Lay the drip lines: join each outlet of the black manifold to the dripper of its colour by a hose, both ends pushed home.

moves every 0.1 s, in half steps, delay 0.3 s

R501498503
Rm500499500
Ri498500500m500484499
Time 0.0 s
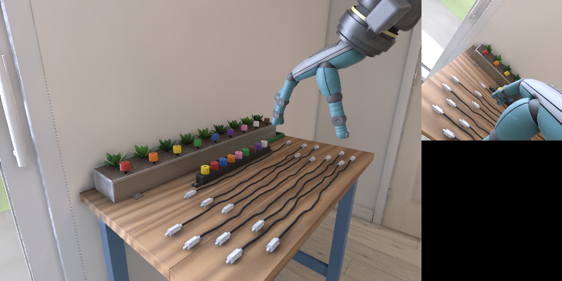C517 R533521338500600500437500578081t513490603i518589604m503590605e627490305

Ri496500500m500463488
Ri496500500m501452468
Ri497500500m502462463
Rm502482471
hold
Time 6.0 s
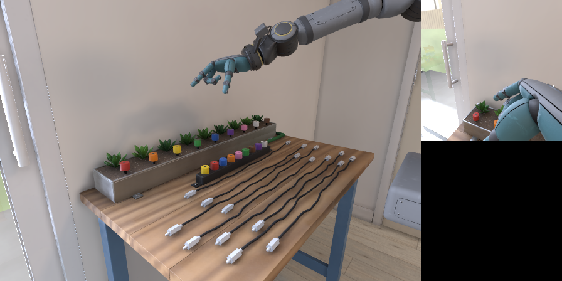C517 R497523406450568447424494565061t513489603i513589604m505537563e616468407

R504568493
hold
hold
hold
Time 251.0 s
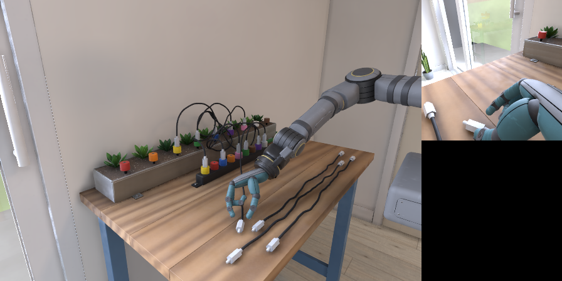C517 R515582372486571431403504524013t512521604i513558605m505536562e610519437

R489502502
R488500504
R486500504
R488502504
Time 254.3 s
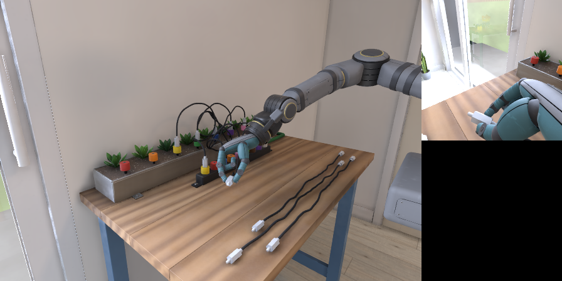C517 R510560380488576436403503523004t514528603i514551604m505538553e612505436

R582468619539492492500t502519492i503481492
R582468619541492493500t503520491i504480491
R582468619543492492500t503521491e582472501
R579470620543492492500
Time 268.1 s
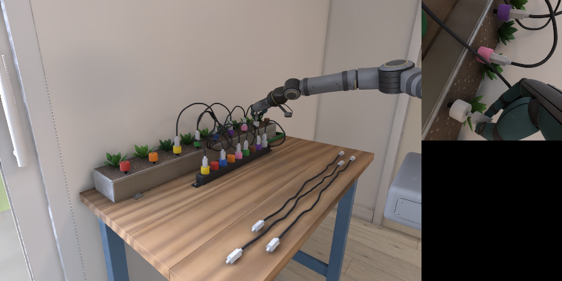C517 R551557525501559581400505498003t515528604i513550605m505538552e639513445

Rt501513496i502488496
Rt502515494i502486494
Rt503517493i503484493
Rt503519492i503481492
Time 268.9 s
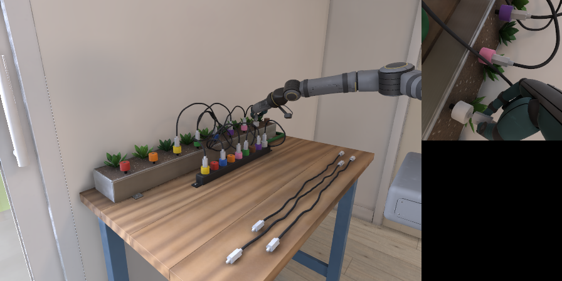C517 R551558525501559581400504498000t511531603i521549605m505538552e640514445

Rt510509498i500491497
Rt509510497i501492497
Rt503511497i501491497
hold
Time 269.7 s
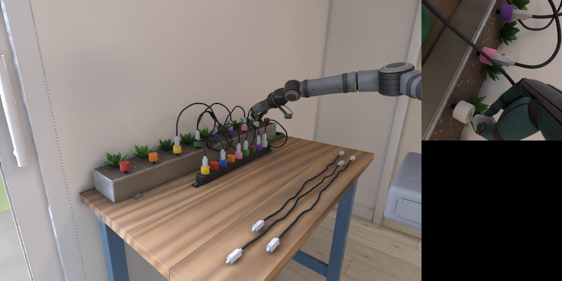C517 R551559526501559581400505498003t513529604i513550605m505538552e640514445

R500490500
R500484500
R500482500
hold
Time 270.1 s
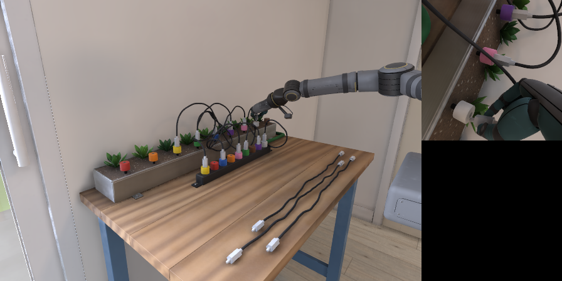C517 R551558526501559581400505498003t512529604i513550605m505538552e640514445

hold
hold
hold
hold
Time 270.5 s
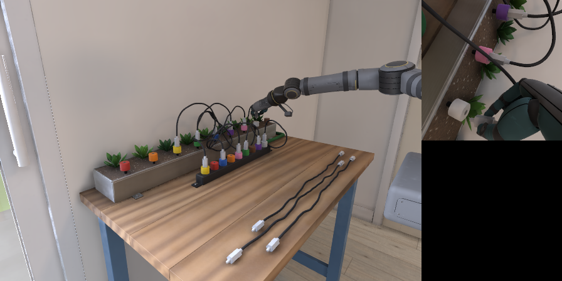C517 R551556526501559581400505498003t512529604i513550605m505538552e640513445

hold
hold
hold
hold
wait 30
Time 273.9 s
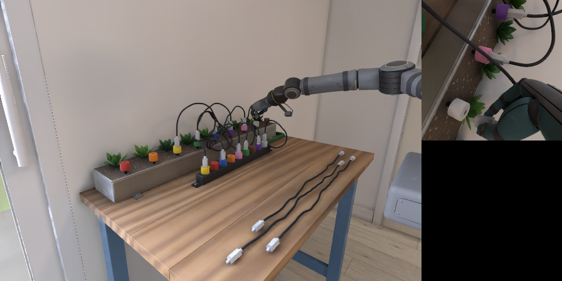C517 R551556526501559581400505498003t512529604i513550605m505538552e640513445

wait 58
R502498501497500501500
R502498501492500504500
R502498501485500506500
R502498501480500508500
R500498500477500511500
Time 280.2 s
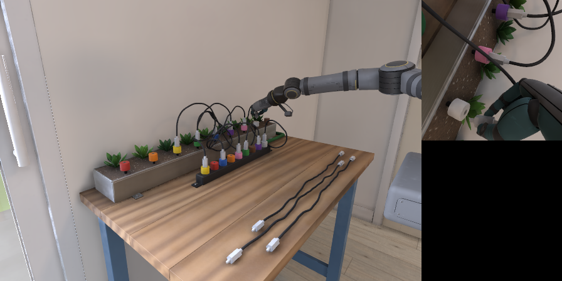C517 R551556526501559580400505498003t512529604i513550605m505538552e640513445

R501498503475500512500
R501498503475500512500
R501498503477500511500
R500498500480500508500
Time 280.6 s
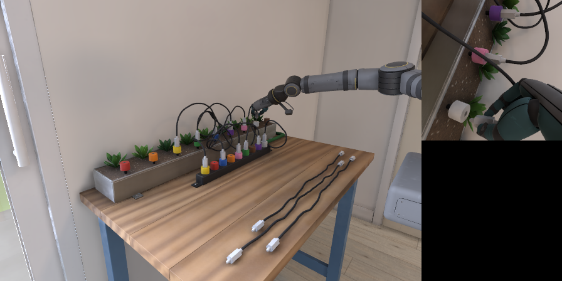C517 R551556525498567574400500498003t512529604i513550605m505538552e639514445

R500500500485500506500
R500502500
hold
R502504501
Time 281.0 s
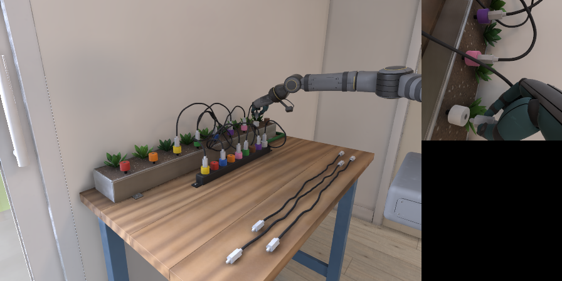C517 R552557526495575566400495498003t512529604i513550605m505538552e639517445

hold
hold
R500500500
hold
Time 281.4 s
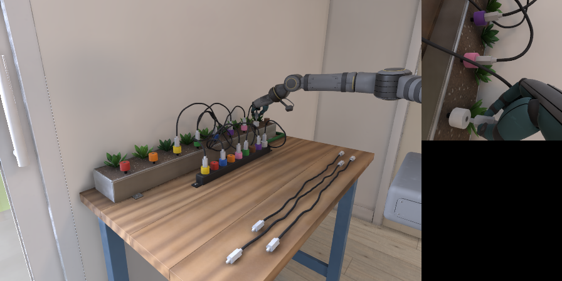C517 R551557525494577563400493498003t512529604i513550605m505538552e638518445

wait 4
R498500499
R498502499
R498504499
R501504498
hold
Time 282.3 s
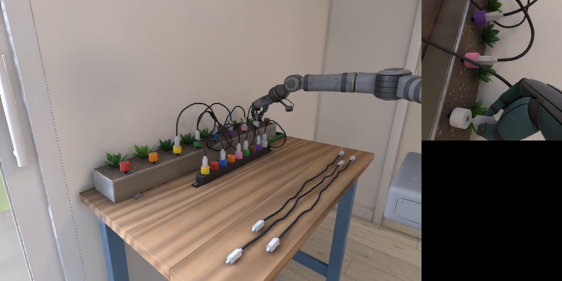C517 R551557525494577563400493498003t512529604i513550605m505538552e638518445

hold
hold
hold
hold
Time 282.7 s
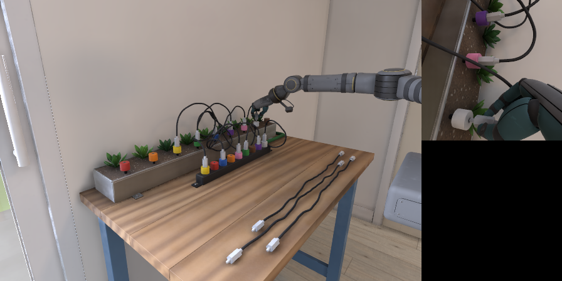C517 R551558525494577563400493498003t512529604i513550605m505538552e638518445

R499500502
hold
R499502502
R499504502
hold
R500506500
hold
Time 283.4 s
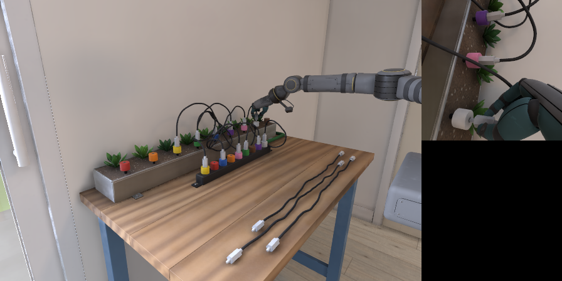C517 R551558525494577563400493498003t512529604i513550605m505538552e638518445

R500504500
Rt503512496i502489496
Rt503515495i502486495
Rt504517494i503484494
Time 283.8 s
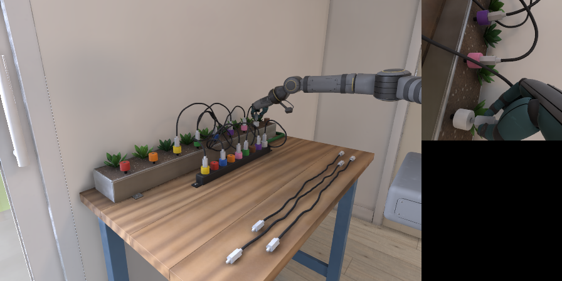C517 R551559525494577563400493498003t511529604i513550605m505538552e638518445

Rt504519493i503482493
Rt505524489i504477489
R500498500t507532483i507469482
R499492502497500501500
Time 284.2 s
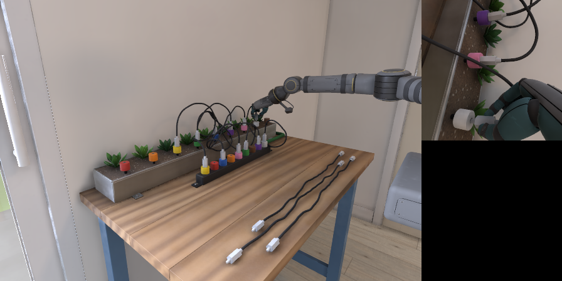C517 R551559525494577563400493498002t511529604i513550605m505538552e638518445

R500488506485500501500t507532483i506468481
R499488508472500501500t506526488i505474487
R498494506470500500500t505519492i503481492m500500499
R499500502t505517493i503484493
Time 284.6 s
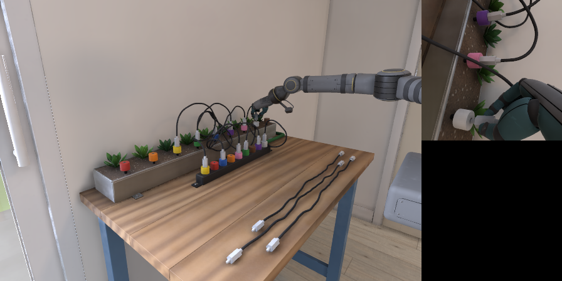C517 R551558526494578562400493499001t511530604i513550605m505538552e637518445

Rt505521491i502480491
Rt505515495i499485494
Rm500500501
Rt506515495
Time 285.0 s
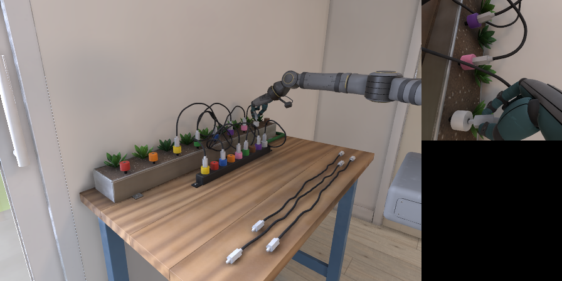C517 R551558526494585552400493499001t511530604i518550605m505538552e630519444

hold
hold
hold
hold
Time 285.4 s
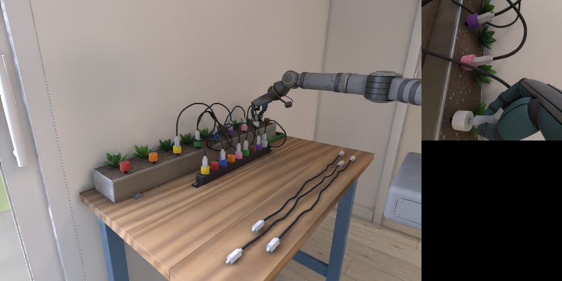C517 R551558526494585552400493499003t512529604i515550605m505538552e630519444

hold
R499500502
hold
R499504502
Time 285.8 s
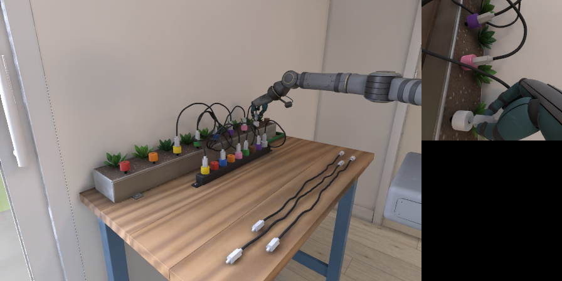C517 R551558526494585552400493499003t513529604i515550605m505538552e630519444

R502506501
R502508501
hold
Rt504520492i502481492
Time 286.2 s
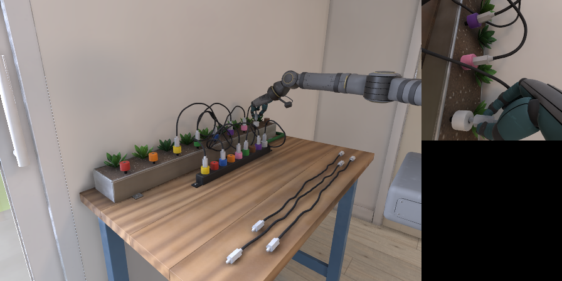C517 R551558526494585552400493499003t513529604i515550605m505538552e630520444

Rt505523490i503478490
Rt505526488i503475487
Rt506528486i504472485
Rt507531483i506470482
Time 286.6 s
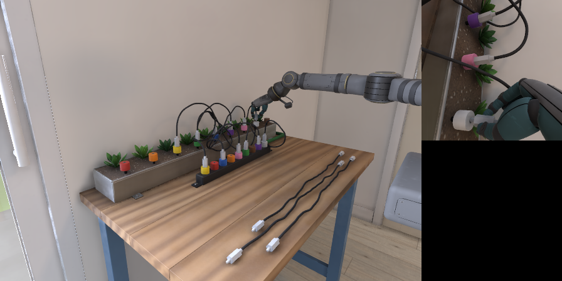C517 R551559526493585552400493499002t513530604i515550605m505538552e630520444

Rt507533482i506469481
R501504496t507532482
R502504494
R504506495
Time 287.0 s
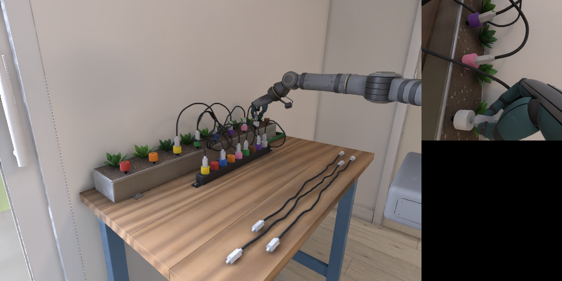C517 R551559526494585552400493499001t512530604i513550605m505538552e630520444

R503508497
R504510499
R504512499
Rt505533482i507467481
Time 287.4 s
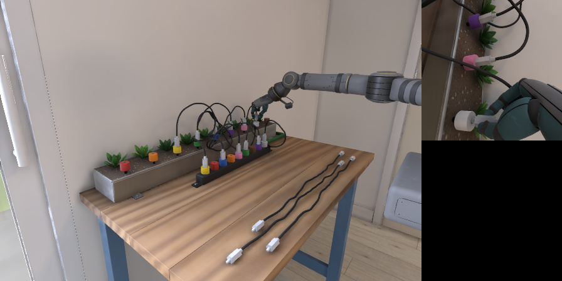C517 R551559526493585552400493499001t512531604i513550605m505538552e632520445

hold
hold
hold
hold
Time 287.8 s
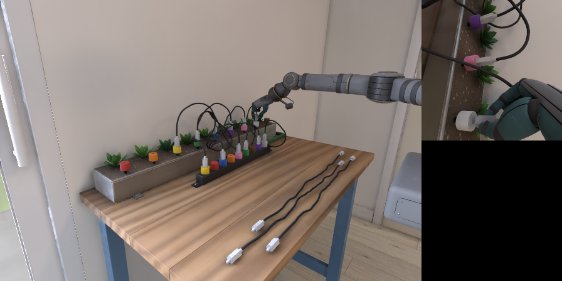C517 R552559525493585552400492499000t510531603i513551605m505538552e632520445

hold
R506512502
R509514503
R509516503
